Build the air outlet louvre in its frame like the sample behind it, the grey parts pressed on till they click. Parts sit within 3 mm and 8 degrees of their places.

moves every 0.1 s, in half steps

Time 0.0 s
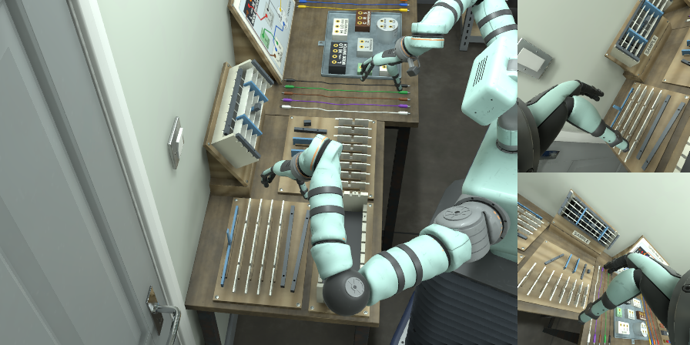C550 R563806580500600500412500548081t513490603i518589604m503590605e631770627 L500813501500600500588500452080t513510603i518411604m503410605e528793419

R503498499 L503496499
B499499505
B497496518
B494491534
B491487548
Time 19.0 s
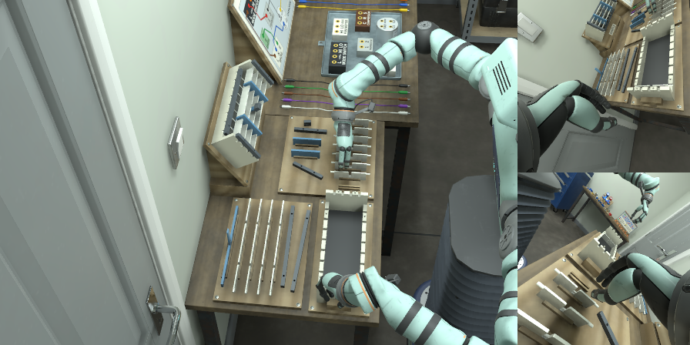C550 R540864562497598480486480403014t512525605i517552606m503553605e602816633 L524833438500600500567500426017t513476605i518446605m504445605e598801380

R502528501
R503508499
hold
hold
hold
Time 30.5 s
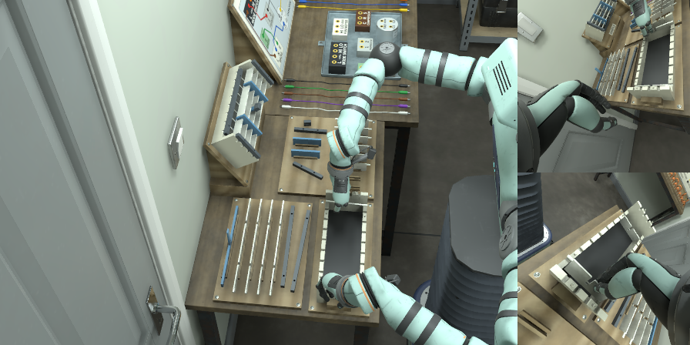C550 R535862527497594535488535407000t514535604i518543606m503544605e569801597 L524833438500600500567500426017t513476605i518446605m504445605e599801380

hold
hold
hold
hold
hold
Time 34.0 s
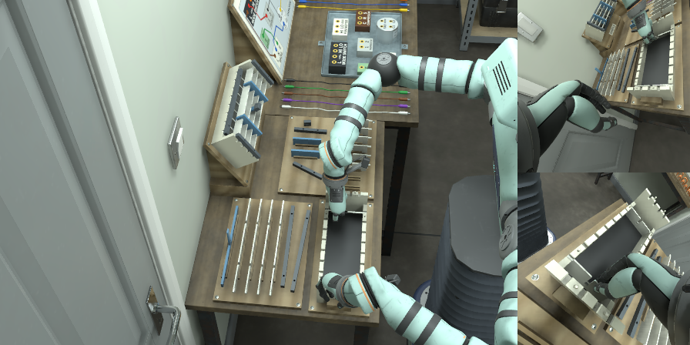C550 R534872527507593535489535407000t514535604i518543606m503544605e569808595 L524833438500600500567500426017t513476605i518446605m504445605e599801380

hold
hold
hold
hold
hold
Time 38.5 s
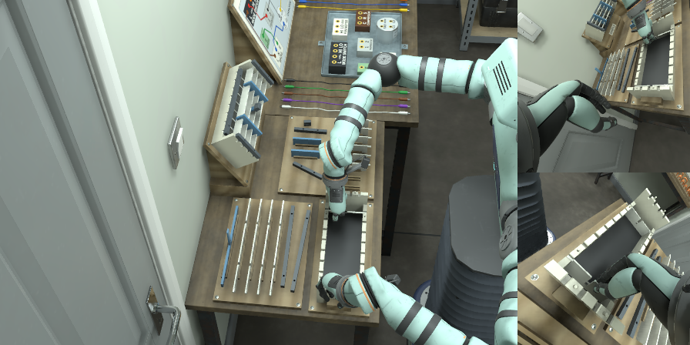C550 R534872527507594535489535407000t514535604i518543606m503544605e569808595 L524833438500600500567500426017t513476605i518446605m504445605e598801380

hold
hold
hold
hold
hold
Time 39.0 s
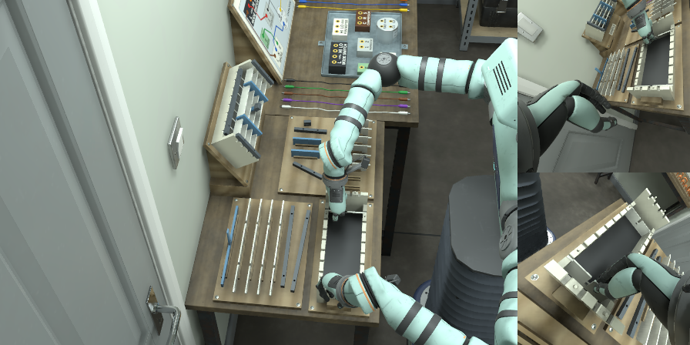C550 R534872527506594535489535407000t514535604i518543606m503544605e569808595 L524833438500600500567500426017t513476605i518446605m504445605e598801380

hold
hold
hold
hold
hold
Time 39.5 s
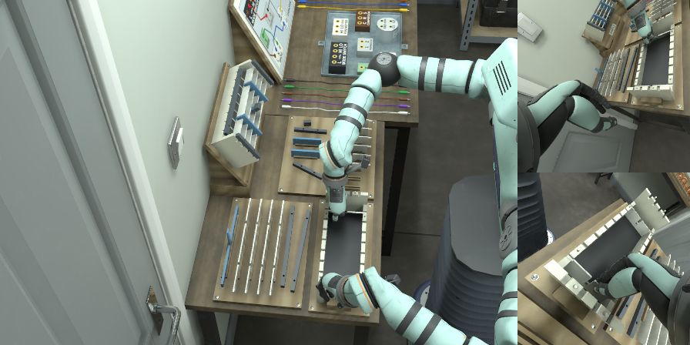C550 R534872527507594535489535407000t514535604i518543606m503544605e569808595 L524833438500600500567500426017t513476605i518446605m504445605e598801380

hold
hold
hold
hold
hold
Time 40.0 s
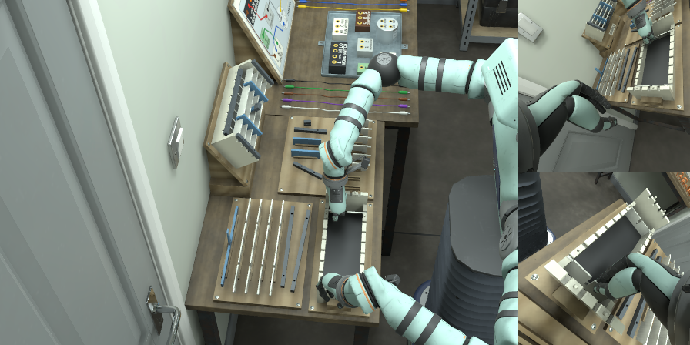C550 R534872527507594535489535407000t514535604i518543606m503544605e569808595 L524833438500600500567500426017t513476605i518446605m504445605e598801380

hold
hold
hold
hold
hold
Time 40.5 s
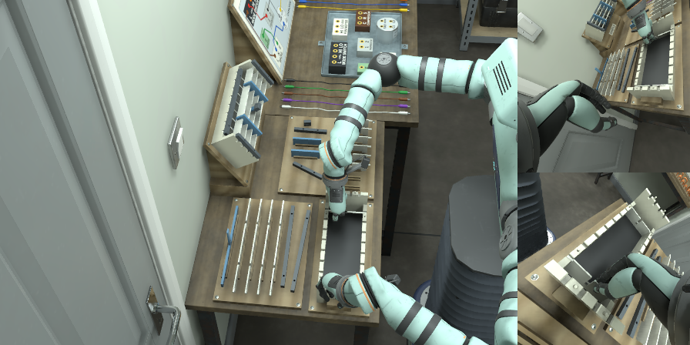C550 R534872527506594535489535407000t514535604i518543606m503544605e569808595 L524833438500600500567500426017t513476605i518446605m504445605e598801380

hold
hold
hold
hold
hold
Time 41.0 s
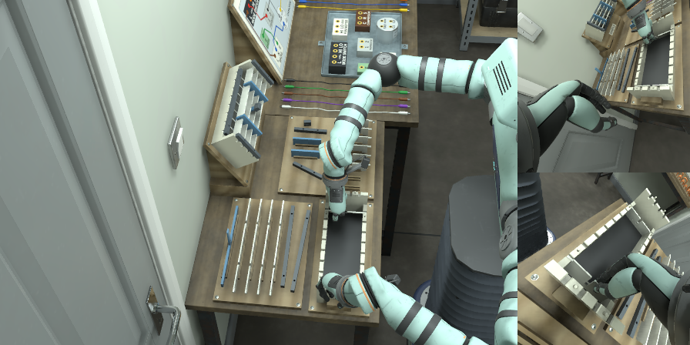C550 R534872527507594535489535407000t514535604i518543606m503544605e569808595 L524833438500600500567500426017t513476605i518446605m504445605e598801380

Rt503528486i497478488m501491495
Rt500507498i499494498m500498499
Rt500499500i500501500m500501500
Ri500502500m499502500
Rt500499499i500502500m500502500
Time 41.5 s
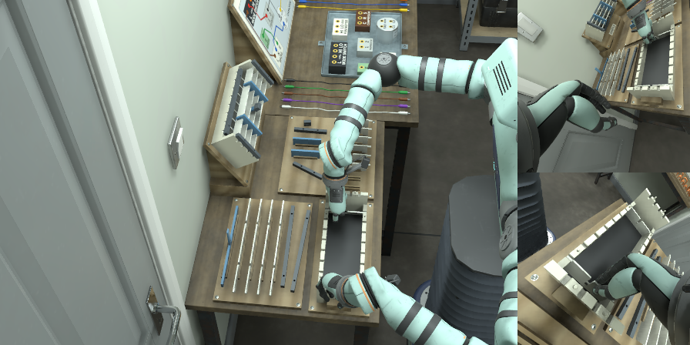C550 R534872527507594535489535407000t513532605i518544606m504545605e569808595 L524833437500600500567500426017t513476605i518446605m504445605e599801380

Rt500499499i500503500m500503500
Rt500495499i500512500m500507500
Rt500493500i500516500
Rt500494500
Rt500498500i500502498
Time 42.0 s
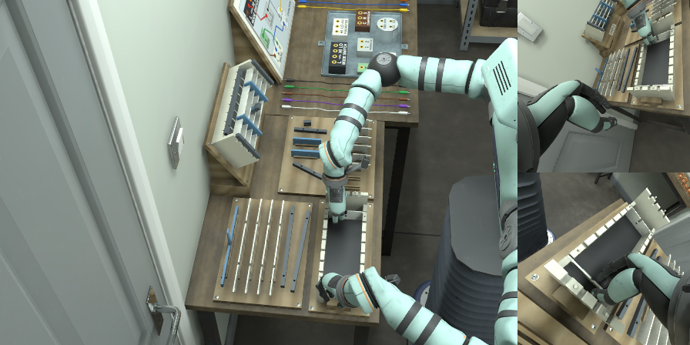C550 R534872527507594535489535407016t513525604i518557606m504552605e569808595 L524833438500600500567500426017t513476605i518446605m504445605e599801380

R504494502i500496499
R504486502t500501500
R501476503
R502462501
R503446504
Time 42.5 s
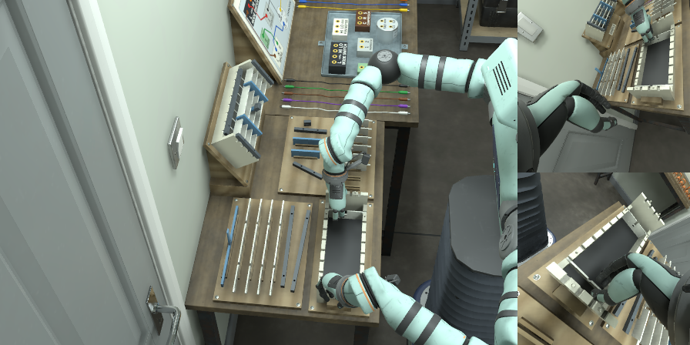C550 R534867527506594535489535407014t513526604i518553605m504552605e569805595 L524833438500600500567500426017t513476605i518446605m504445605e599801380

R505426512496500500500e505456516
R506418528490500502500
R511436557480500503500
R515460584473502504500
R517482594469502504500
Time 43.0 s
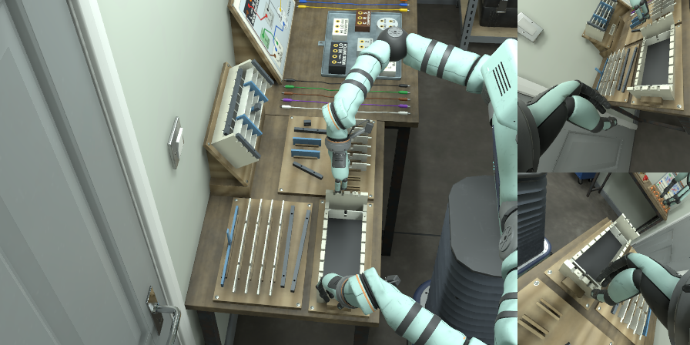C550 R536851535504597524488525404014t513526604i518553605m504552605e577798611 L524833437500600501567500426017t513476605i518446605m504445605e598801380

R517494594467500503500
R517498594469500504500
R517502594469502504500
R516512591469502504500
R513530583472500506500
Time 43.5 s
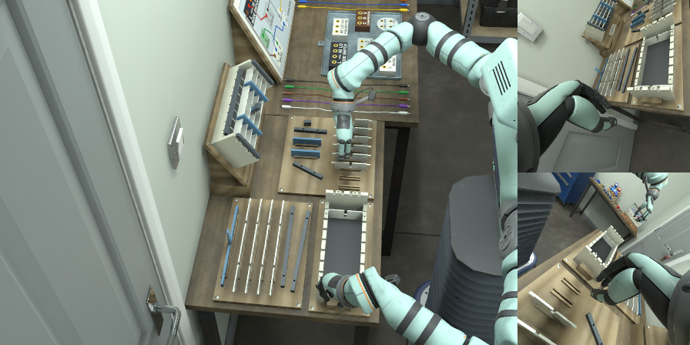C550 R540851563499600490487490401014t513526604i518553605m504552605e600806633 L524833438500600501567500426017t513476605i518446605m504445605e599801380

R510560559480500503500e541536521
R506578532488500501500e518542505
R503566513
R502544501
R503520499
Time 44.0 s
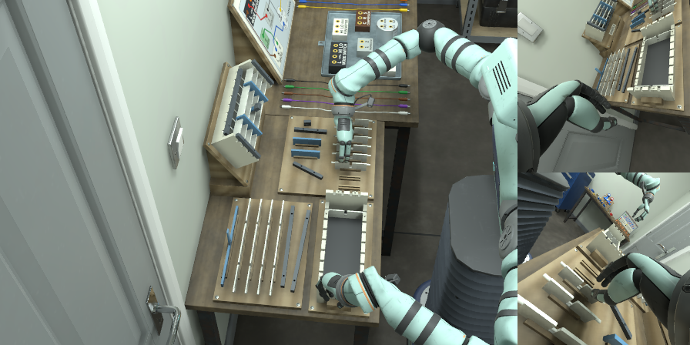C550 R541868571497598480487480403014t513526604i518553605m504552605e607816635 L524833438500600500567500426017t513476605i518446605m504445605e598801380

hold
hold
hold
hold
hold
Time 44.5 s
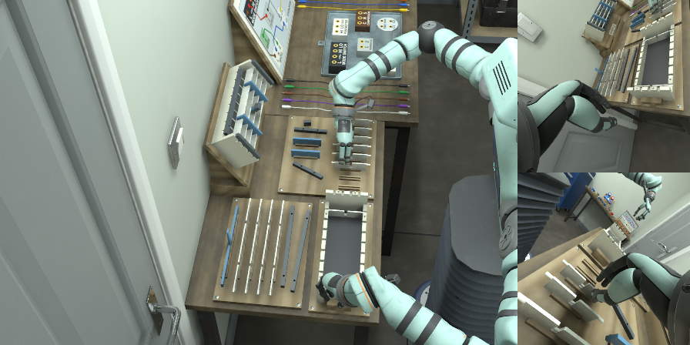C550 R542869571497598480487480403014t513526604i518553605m504552605e607816635 L524833438500600500567500426017t513476605i518446605m504445605e598801380

hold
R503498499
hold
hold
hold
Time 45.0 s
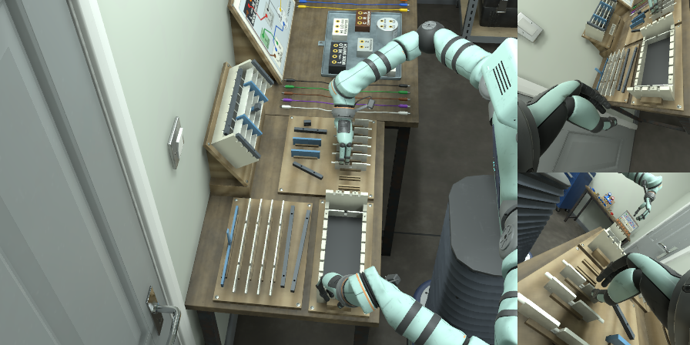C550 R542869571497598480487480403014t513526604i518553605m504552605e607816635 L524833438500600500567500426017t513476605i518446605m504445605e598801380

hold
hold
hold
hold
hold
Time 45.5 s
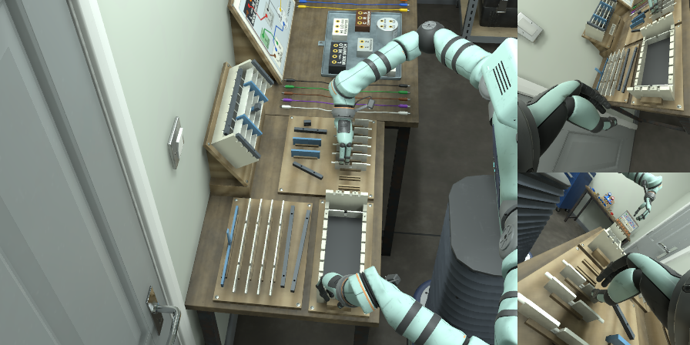C550 R542869571497598480487480403014t513526604i518553605m504552605e607816635 L524833438500600500567500426017t513476605i518446605m504445605e598801380

hold
hold
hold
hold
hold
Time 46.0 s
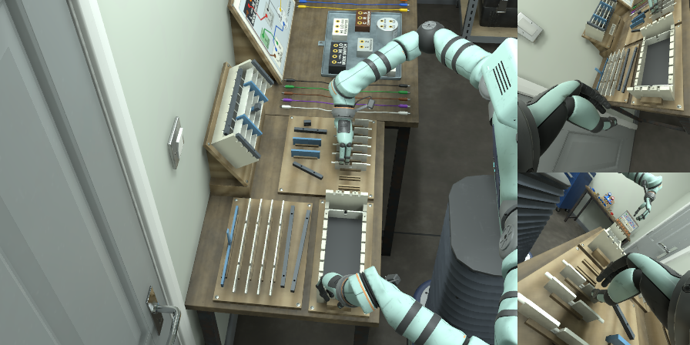C550 R542869571497598480487480403014t513526604i518553605m504552605e607816635 L524833438500600500567500426017t513476605i518446605m504445605e598801380

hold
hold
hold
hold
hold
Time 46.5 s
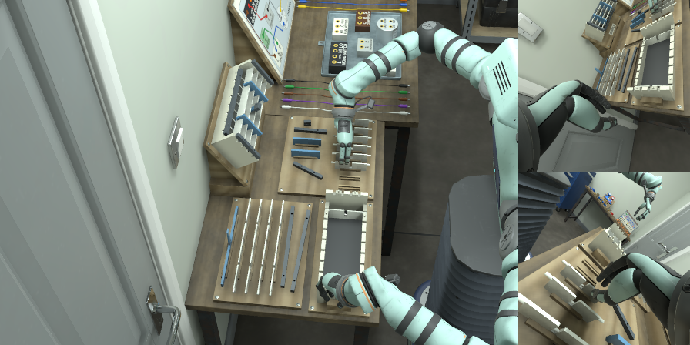C550 R542869571497598480487480403014t513526604i518553605m504552605e607816635 L524833438500600500567500426017t513476605i518446605m504445605e598801380

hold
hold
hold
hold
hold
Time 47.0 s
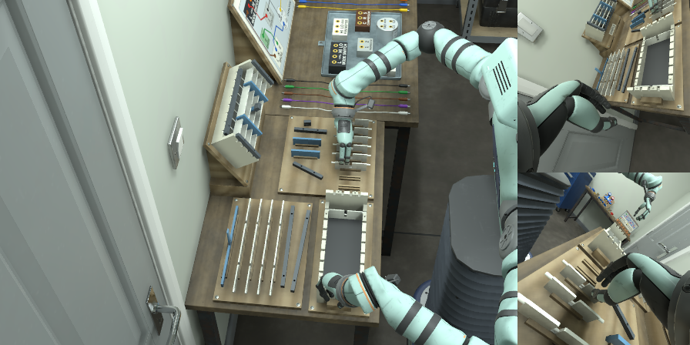C550 R542869571497598480487480403014t513526604i518553605m504552605e607816635 L524833438500600500567500426017t513476605i518446605m504445605e598801380

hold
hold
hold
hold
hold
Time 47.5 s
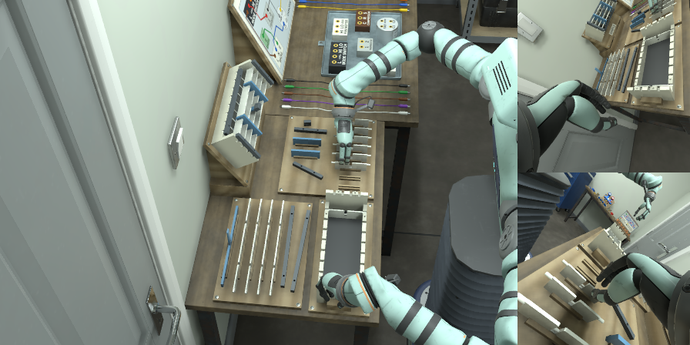C550 R542869571497598480487480403014t513526604i518553605m504552605e607816635 L524833438500600500567500426017t513476605i518446605m504445605e598801380

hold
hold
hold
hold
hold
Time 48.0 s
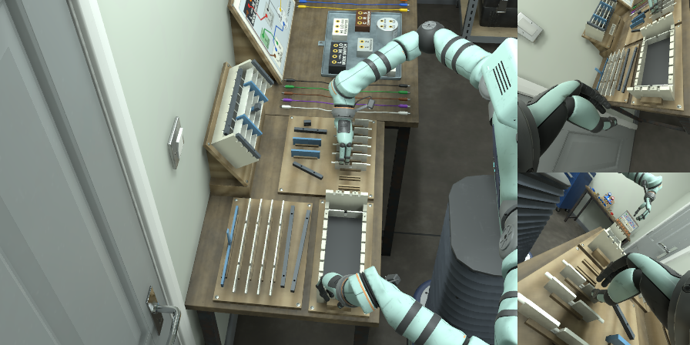C550 R542869571497598480487480403014t513526604i518553605m504552605e607816635 L524833438500600500567500426017t513476605i518446605m504445605e598801380

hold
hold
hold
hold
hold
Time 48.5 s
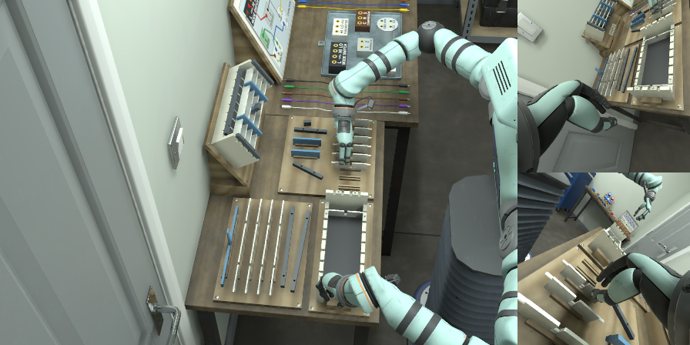C550 R542869571497598480487480403014t513526604i518553605m504552605e607816635 L524833438500600500567500426017t513476605i518446605m504445605e598801380

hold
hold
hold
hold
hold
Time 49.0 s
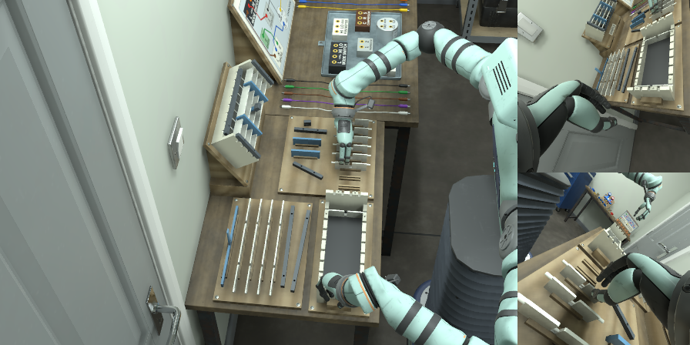C550 R542869571497598480487480403014t513526604i518553605m504552605e607816635 L524833438500600500567500426017t513476605i518446605m504445605e598801380

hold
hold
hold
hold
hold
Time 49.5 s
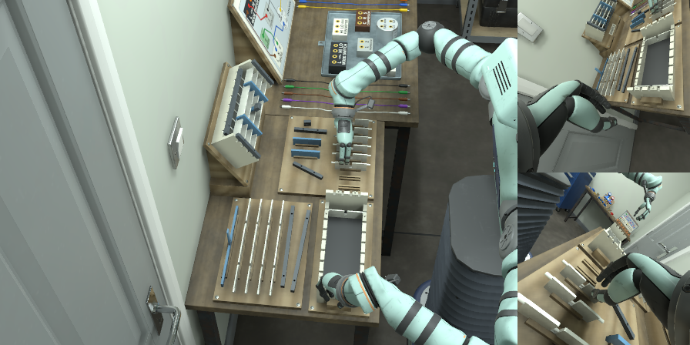C550 R542869571497598480487480403014t513526604i518553605m504552605e607816635 L524833438500600500567500426017t513476605i518446605m504445605e598801380

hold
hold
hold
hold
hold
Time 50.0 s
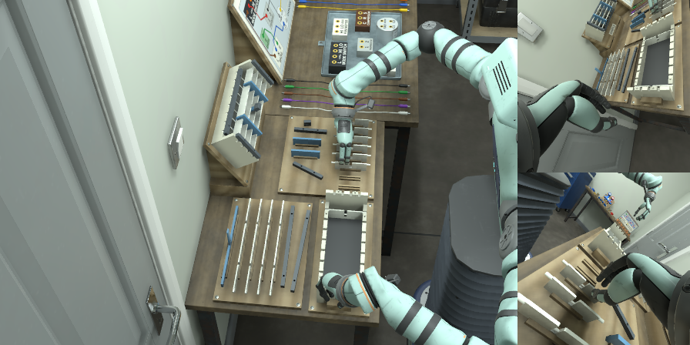C550 R542869571497598480487480403014t513526604i518553605m504552605e607816635 L524833438500600500567500426017t513476605i518446605m504445605e598801380

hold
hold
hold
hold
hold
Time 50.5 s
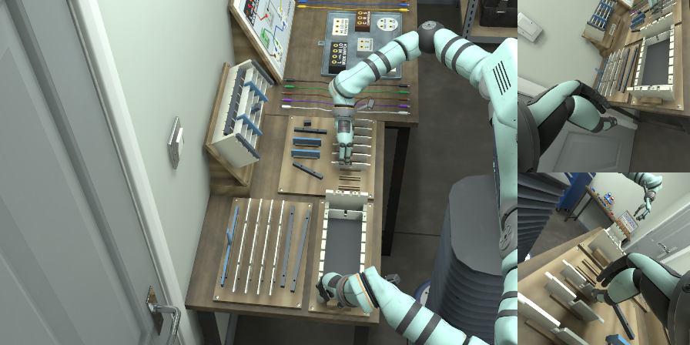C550 R542869571497598480487480403014t513526604i518553605m504552605e607816635 L524833438500600500567500426017t513476605i518446605m504445605e598801380

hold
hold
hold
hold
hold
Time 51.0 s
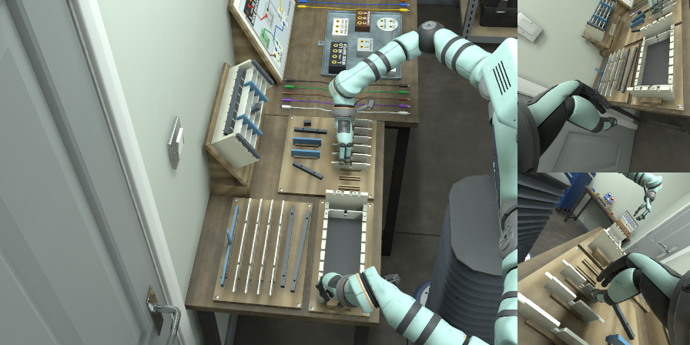C550 R542869571497598480487480403014t513526604i518553605m504552605e607816635 L524833438500600500567500426017t513476605i518446605m504445605e598801380

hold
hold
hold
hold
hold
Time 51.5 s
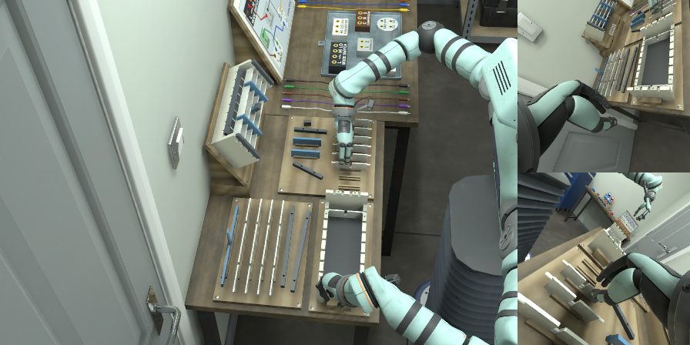C550 R542869571497598480487480403014t513526604i518553605m504552605e607816635 L524833438500600500567500426017t513476605i518446605m504445605e598801380

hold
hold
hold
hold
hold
